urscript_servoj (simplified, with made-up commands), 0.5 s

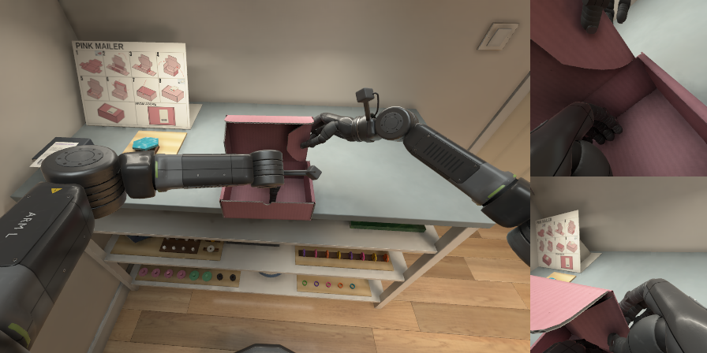R joints 68 40 -66 80 100 -40 32, 591 -80 1014, -14 78 -61, 98 17 0, 11, tips 13 36 123, 21 63 125, 4 61 125, -12 59 122, -27 60 109. L joints 79 16 -97 89 40 -73 85, 531 -4 876, 1 -1 -100, -100 0 -1, 61, tips 14 -7 123, 21 -84 125, 4 -83 125, -13 -85 122, -28 -87 110. Torso joints 317. Base. Head 2 45. Camera 83 2 1409, 69 3 -72, 4 -100 0
right: servoj([1.1856, 0.6973, -1.1465, 1.4034, 1.7382, -0.6962, 0.5551])
right: rq_move(227)
right: set_thumb([0.013, 0.036, 0.123])
right: set_index([0.021, 0.063, 0.125])
right: set_middle([0.004, 0.061, 0.125])
right: set_ring([-0.012, 0.059, 0.122])
right: set_little([-0.027, 0.060, 0.109])
left: servoj([1.3853, 0.2810, -1.6923, 1.5613, 0.7052, -1.2673, 1.4817])
left: rq_move(93)
left: set_thumb([0.014, -0.007, 0.123])
left: set_index([0.021, -0.084, 0.125])
left: set_middle([0.004, -0.083, 0.125])
left: set_ring([-0.013, -0.085, 0.122])
left: set_little([-0.028, -0.087, 0.110])
set_torso([0.317])
set_base([0.000, 0.000, 0.0000])
set_head([0.0362, 0.7860])

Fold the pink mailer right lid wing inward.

right: servoj([1.2346, 0.7534, -1.1204, 1.3740, 1.8367, -0.7765, 0.4839])
right: rq_move(142)
right: set_thumb([0.015, 0.017, 0.124])
right: set_index([0.021, 0.077, 0.126])
right: set_middle([0.004, 0.077, 0.126])
right: set_ring([-0.012, 0.076, 0.121])
right: set_little([-0.027, 0.078, 0.109])
left: servoj([1.3682, 0.2781, -1.7072, 1.5531, 0.6929, -1.2588, 1.4887])
left: rq_move(99)
left: set_thumb([0.015, -0.010, 0.124])
left: set_middle([0.004, -0.083, 0.126])
set_torso([0.316])
set_base([0.000, 0.000, -0.0002])
set_head([0.0335, 0.7840])
